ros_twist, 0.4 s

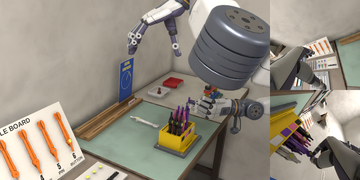R 406 -245 171, 93 -33 14, 33 94 -1, 0, tips 16 38 124, 16 57 126, 7 45 63, -10 42 57, -21 41 52. L 523 20 432, 0 0 -100, -100 0 0, 96, tips 15 12 123, 21 -106 124, 4 -106 125, -13 -107 122, -28 -104 102. Base. Camera 444 787 643, 15 -91 -39, -98 -18 4

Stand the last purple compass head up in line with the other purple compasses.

right_twist: {linear: {x: 0.000, y: 0.000, z: -0.087}, angular: {x: 0.00, y: 0.00, z: 0.00}}
right_gripper: {position: 0.000}
right_thumb: {thumb_x: 0.000, thumb_y: 0.000, thumb_z: 0.000}
right_index: {index_x: 0.000, index_y: 0.000, index_z: 0.000}
right_middle: {middle_x: 0.000, middle_y: 0.000, middle_z: 0.000}
right_ring: {ring_x: 0.000, ring_y: 0.000, ring_z: 0.000}
right_little: {little_x: 0.000, little_y: 0.000, little_z: 0.000}
left_twist: {linear: {x: 0.000, y: 0.000, z: 0.000}, angular: {x: 0.00, y: 0.00, z: 0.00}}
left_gripper: {position: 0.096}
left_thumb: {thumb_x: 0.000, thumb_y: 0.000, thumb_z: 0.000}
left_index: {index_x: 0.000, index_y: 0.000, index_z: 0.000}
left_middle: {middle_x: 0.000, middle_y: 0.000, middle_z: 0.000}
left_ring: {ring_x: 0.000, ring_y: 0.000, ring_z: 0.000}
left_little: {little_x: 0.000, little_y: 0.000, little_z: 0.000}
cmd_vel: {linear: {x: 0.000, y: 0.000}, angular: {z: 0.000}}
